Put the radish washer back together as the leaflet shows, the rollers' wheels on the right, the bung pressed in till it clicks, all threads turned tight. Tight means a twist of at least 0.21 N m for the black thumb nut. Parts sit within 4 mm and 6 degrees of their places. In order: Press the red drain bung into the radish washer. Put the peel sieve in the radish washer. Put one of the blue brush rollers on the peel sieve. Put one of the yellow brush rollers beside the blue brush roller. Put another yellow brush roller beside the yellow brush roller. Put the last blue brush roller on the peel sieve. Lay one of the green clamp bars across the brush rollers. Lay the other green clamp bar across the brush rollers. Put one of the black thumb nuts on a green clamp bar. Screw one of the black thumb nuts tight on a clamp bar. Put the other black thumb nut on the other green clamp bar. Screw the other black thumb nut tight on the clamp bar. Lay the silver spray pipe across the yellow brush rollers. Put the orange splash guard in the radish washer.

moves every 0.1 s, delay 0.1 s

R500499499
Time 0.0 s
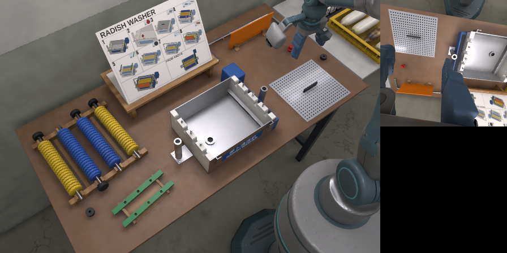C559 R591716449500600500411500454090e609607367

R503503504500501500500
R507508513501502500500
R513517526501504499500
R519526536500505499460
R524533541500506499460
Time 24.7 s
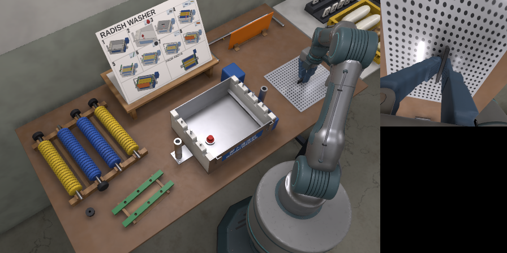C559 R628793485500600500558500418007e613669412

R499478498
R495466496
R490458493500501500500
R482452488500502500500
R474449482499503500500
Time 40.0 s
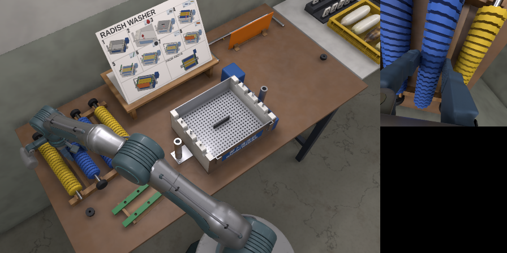C559 R387781379500600500425500434050e468691335

R527462515502483500500
R538461522502477501500
R546464526503474500500
R549470527504473500500
R551474526504473500500
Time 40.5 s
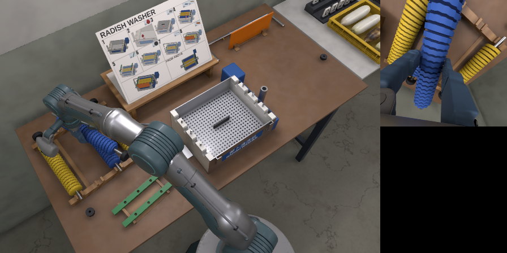C559 R403763389498600503454502411050e480677335

R553476525504474499500
R554478525505475499500
R554480524505476499500
R556482522505477499500
R557485521505478499500
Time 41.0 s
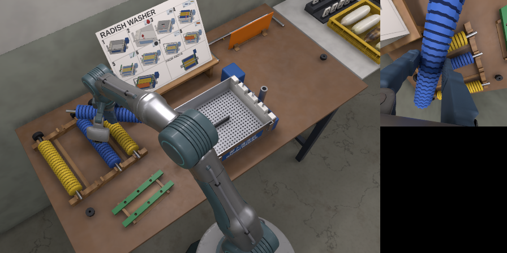C559 R431752403494599509500509400050e500662334

R557487521505479500500
R558489520505480500500
R559491519505481500500
R559493518506483501500
R558496518506485502500
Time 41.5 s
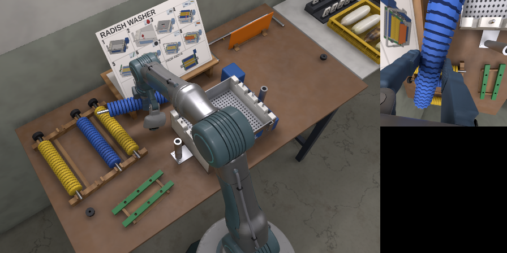C559 R462747415488598515537518409050e518653330

R558499517506487502500
R558501517506489502500
R558503517507491502500
R558505516508493503500
R558506515508496503500
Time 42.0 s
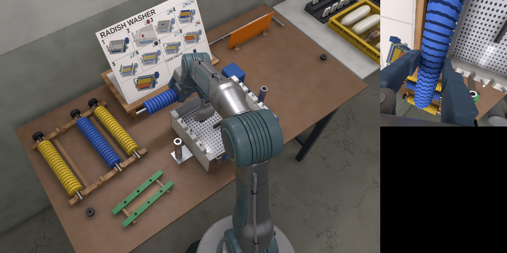C559 R492749425478595522554531422050e532649327

R557508515508498503500
R552510513508500502500
R545510510507502502500
R534508507505502501500
R522506504503502500500
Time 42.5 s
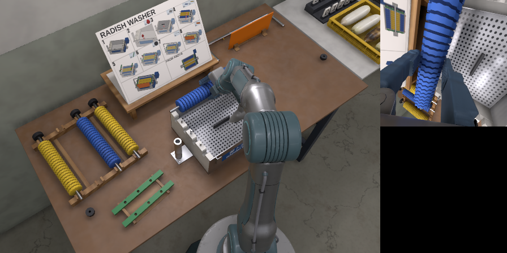C559 R520754433473590534553544428050e541649328

R512504502502501500500
hold
hold
hold
hold
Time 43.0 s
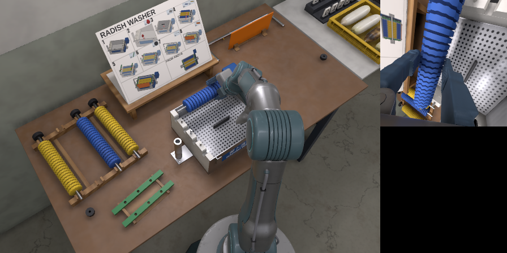C559 R525756435473589536553545428050e543649329

hold
R498497497
R497497497
hold
hold
R502507501501501500500
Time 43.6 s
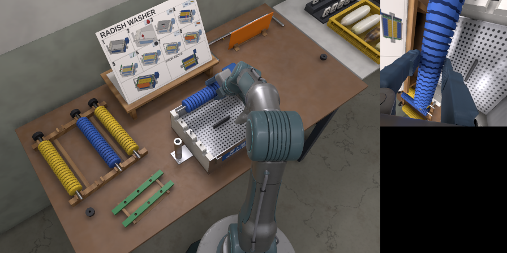C559 R524756434473589536553545428050e543649329

R505515502
R505519502
R504516501
R501517499
R501518499
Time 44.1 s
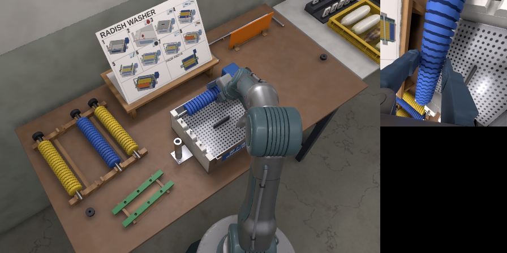C559 R526763436474588540554547431050e543651332

R500520499496504503500
R500520499
R500521499
hold
hold
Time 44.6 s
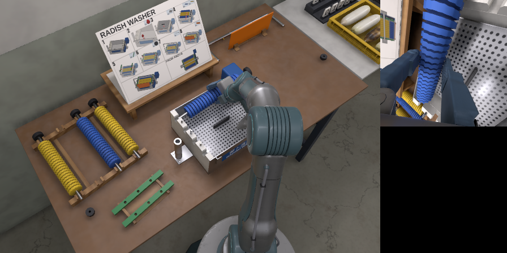C559 R526765436471586541554550433051e544651334

R500513498
R501504498
R500495498
R499486497
R495481495
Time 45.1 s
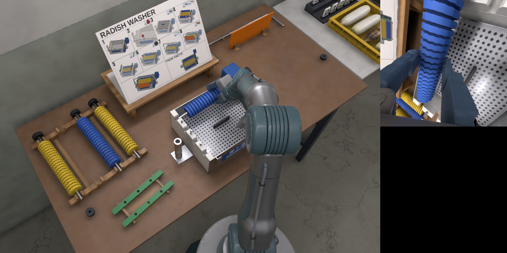C559 R526764435474589537555545430051e544651334

R491480492
R488486491
R489491492
R494495495
R498497497
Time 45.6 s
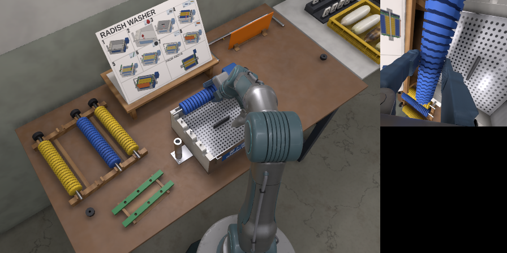C559 R521758432473589537551546427050e542649328

hold
hold
R499504499499498502500
R499511499497496505500
R500514499497497505500
R500510499
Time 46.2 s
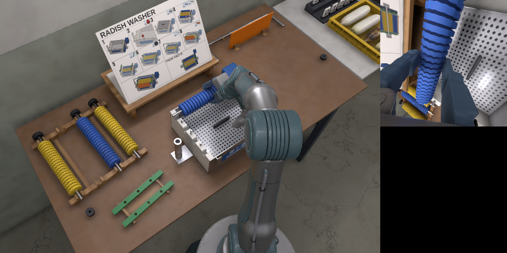C559 R521761432469589534552546428050e543650331

R500504498500500500500
hold
hold
R500498499
R499500499
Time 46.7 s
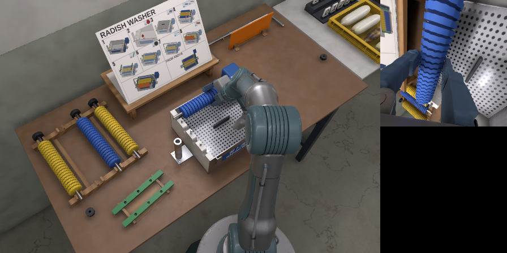C559 R521764432467589532552546428050e543651333

R499503499
R500504499
R500504499
R500503498
R500503498
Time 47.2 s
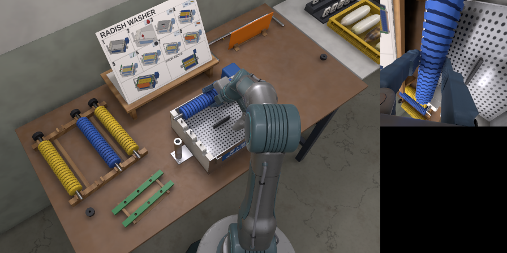C559 R521767432467589532552546428050e543652335

R500503498
R499504499
R499504499
R500503499
R500502499
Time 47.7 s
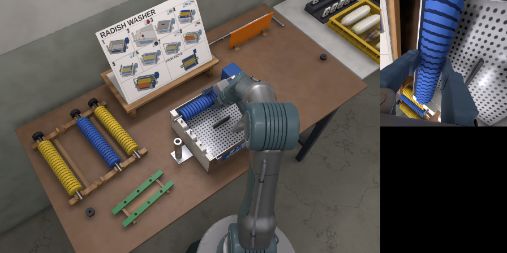C559 R521770432467589532552545427050e543652336

hold
hold
R500497499500500500510
R500498499500500500507
hold
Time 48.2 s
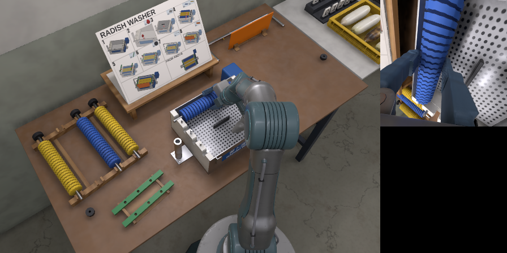C559 R521770432467589532552545427050e543653337

hold
R499498499
R499499499
hold
R502494496
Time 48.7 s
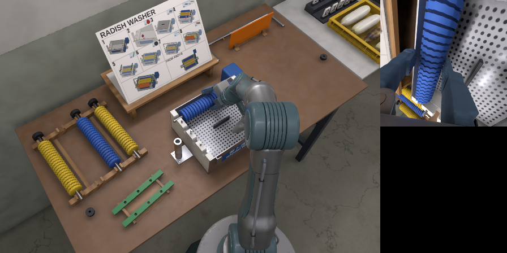C559 R521771432467589532552545427057e543653337

R505486493
R507479491
R507477490
R502479490500498500500
R495483490500496499500
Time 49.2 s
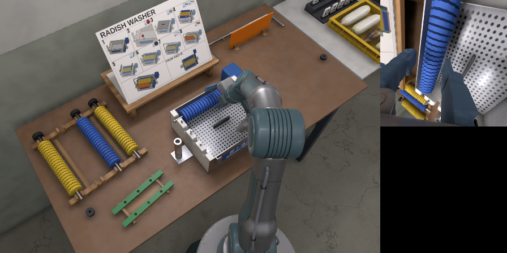C559 R524762429467589532552546428057e544650331

R480485488500491498500
R463485483499485496511
R451484479499480495500
R446485477499477494500
R444488476499476494500
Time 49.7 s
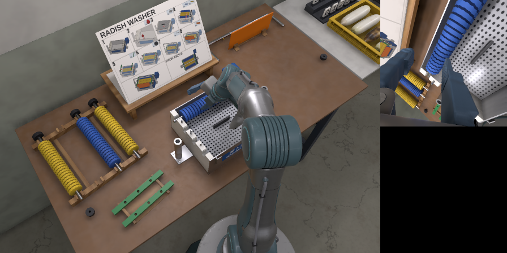C559 R507755421466591523571541443068e541648324

R442492476499475494500
R442495477499475493500
R442498479499476493500
R441501481499477493500
R440504484499478494500
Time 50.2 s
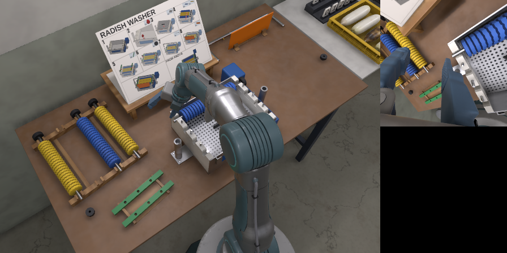C559 R477752408472596508594529480068e531648324

R440507487499479494500
R441509489500480495500
R441511490500481495500
R441512490500483496500
R442513490500485496500
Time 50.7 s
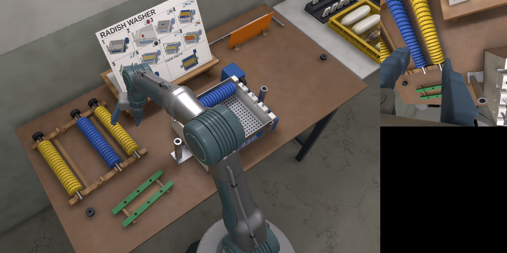C559 R445757402484599499597516516068e513656333

R442513490501486497500
R443514489501486497500
R443515487501486497500
R444514485501487497500
R445513482501487498500
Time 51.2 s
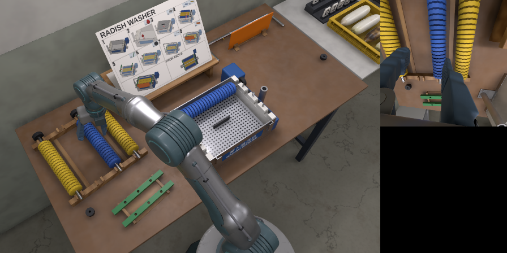C559 R413765395493600496590508542068e491671339

R446511479501488498500
R447510476502488498500
R453507475502489498500
R461504476502491499500
R472501481502493500500
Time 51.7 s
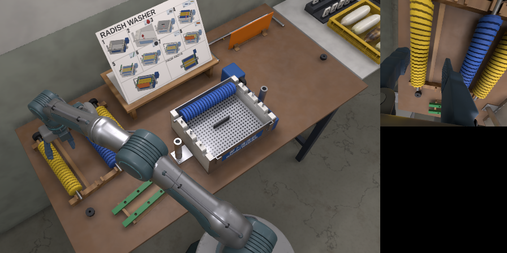C559 R386771383499600498579502561068e470690337

R482500486502495500500
R491499491
R498499496500499500500
hold
hold
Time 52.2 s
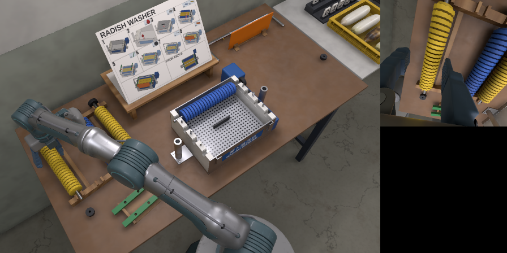C559 R378772377500600500575500566068e463698334

hold
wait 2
R503498500
R504498500
hold
hold
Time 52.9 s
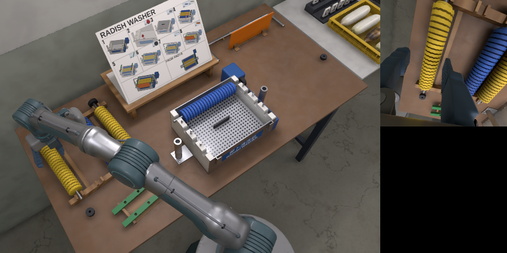C559 R379772378500600500575500566068e464697334

hold
R502507499
R502516498
R502522497
R502522497
R502520498
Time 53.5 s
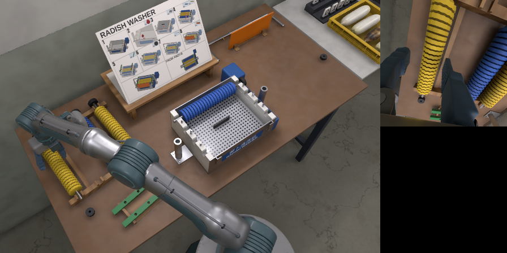C559 R379778377500600500575500566068e463698334

R500517499
R500513498
R499509497
hold
hold
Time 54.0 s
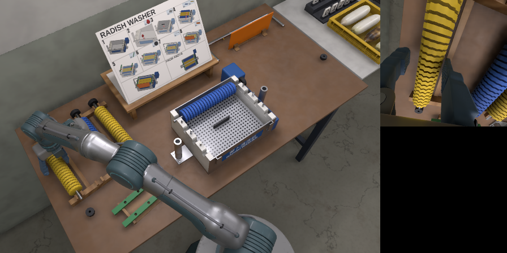C559 R379787376500600500575500566068e462700334

hold
hold
R501499500500500500460
R501499500500500500460
R502499499500500500460
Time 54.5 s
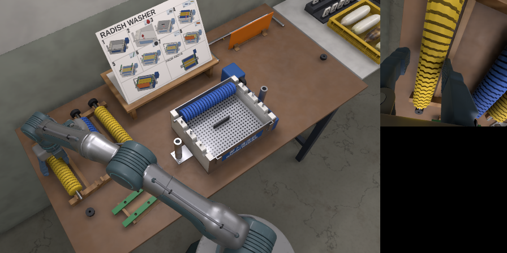C559 R379787376500600500575500566068e462701334

R502498499500500500460
R502498499500500500490
R501498500500500500490
R501496500500500501490
R502488499
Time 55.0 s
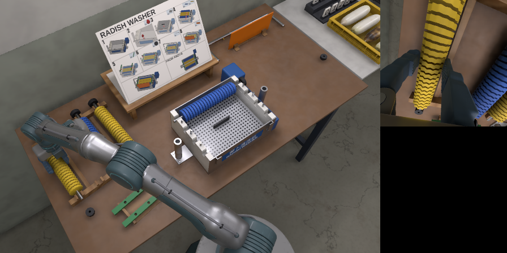C559 R378787376500600500575500566050e462701334

R502479499
R504475500500501500500
R508475502499502500500
R519473507499505502500
R532470511499508503500
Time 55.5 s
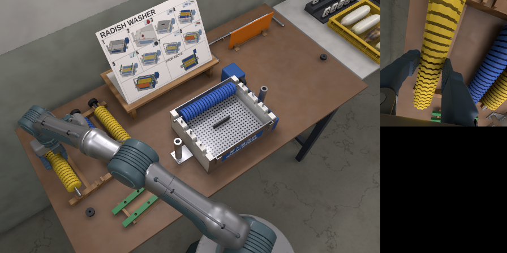C559 R381778377500600500577500564050e464697334

R545466513498511504500
R551466512498513505500
R554468510498515505500
R556470508498515504500
R557473508498516504500
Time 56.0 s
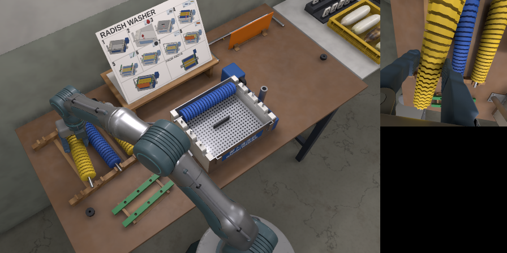C559 R405762384490600498589509544050e484672333

R558475507498517505500
R559477507498518505500
R559479507498518505500
R560482508498519505500
R560485509498520506500
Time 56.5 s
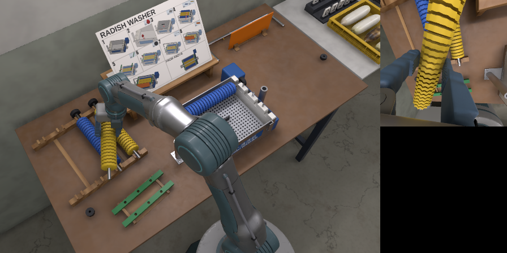C559 R436751389480598499597520513050e509655326

R560487511499520506500
R560489513500520505500
R560492516500521505500
R560494518500522505500
R560496521500521504500
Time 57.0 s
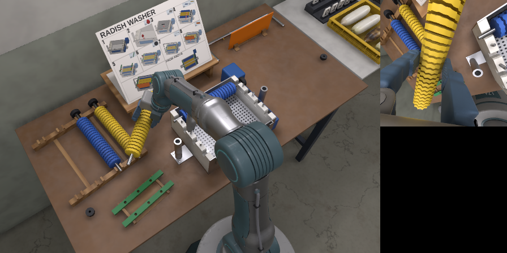C559 R468746397470595507592531475050e529646317

R559497522501520503500
R558499523502519503500
R558500523502519503500
R559503523502518502500
R559505523502517501500
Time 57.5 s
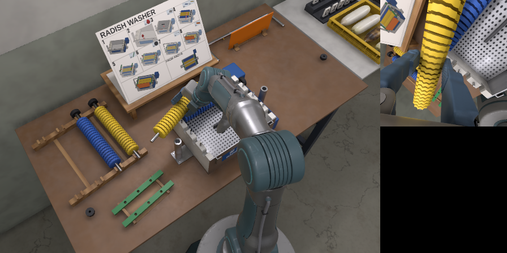C559 R499746409468593520574538444050e539645312

R559507522502516500500
R557509520502515500500
R550511517502512500500
R540512513502509499500
R527511508502506499500
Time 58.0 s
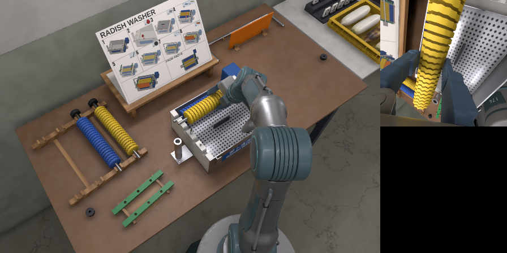C559 R528752420473591531556541428050e544645316

R515510504501503499500
R506505501
hold
hold
R499498499501500500500
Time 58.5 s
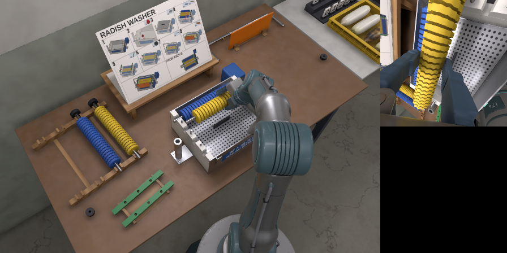C559 R534756422476591533553541426050e545646320

hold
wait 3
R499497498
R498498498
R498498498
hold
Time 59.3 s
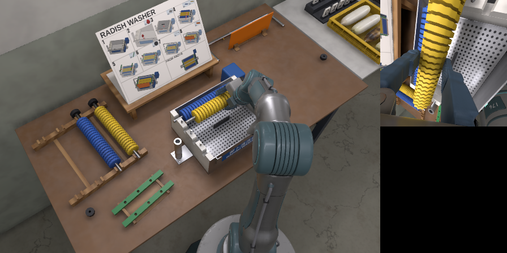C559 R533756422476591533553541426050e545646320

hold
R496506497
R493515495
R492519495501500500500
R493517496
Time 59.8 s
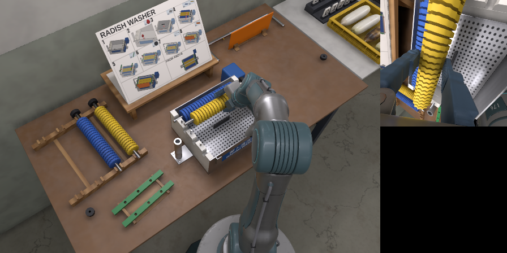C559 R532759421476591533553541426050e545647321

R496515497
R498514498
R500512499
R500510498
R500506499
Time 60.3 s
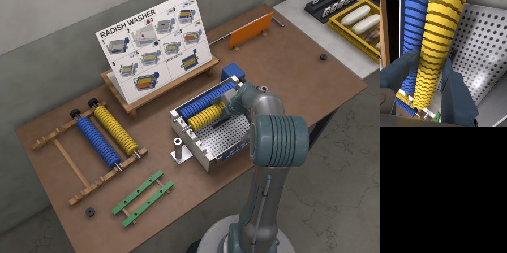C559 R530769420476591534553541426050e545648326

hold
hold
R499498498
R499499498500500500510
R499498499500500500507
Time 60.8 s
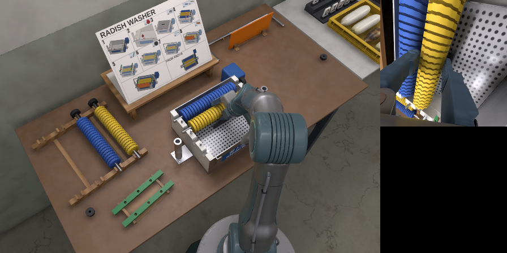C559 R530771420476591533553541426050e545649327

R500498499
hold
hold
R500499499
R500498498
R502491495
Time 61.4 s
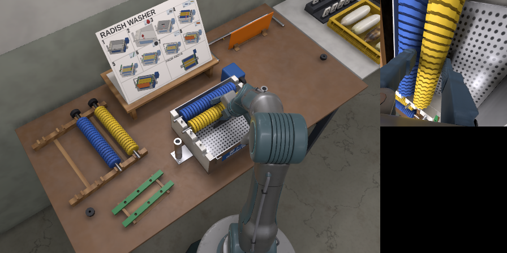C559 R530771420476591533553541426057e545649327

R504483491
R506477490
R504476490
R497479492500497499500
R487481492500492498500
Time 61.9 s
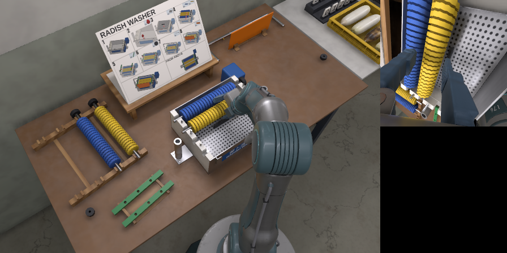C559 R532762417476591533553541426057e545646319

R470481490499484496500
R455480486498477494511
R445483485498473492500
R441487485498470491500
R439493488497469490500
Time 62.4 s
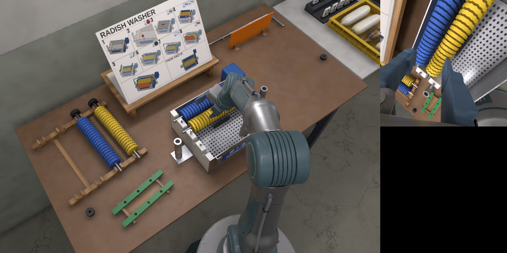C559 R515753411475594524578534447057e541645314

R438499492497470490500
R438506497497472490500
R439510500498474491500
R440513503498476492500
R441515505499478493500
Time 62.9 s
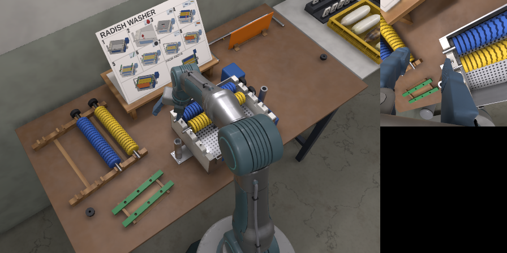C559 R482754408487599509599514494068e529649324

R441518506499480494500
R441518505499482494500
R441518503500483494500
R441517502501484495500
R441516500501484495500
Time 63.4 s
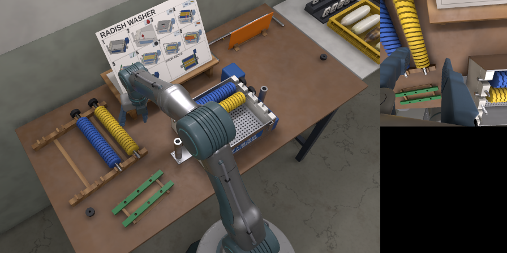C559 R450763410499600504595500530068e507662339

R442514497501485494500
R442511493502485494500
R443508490502486495500
R450503488502488496500
R460500488503490497500
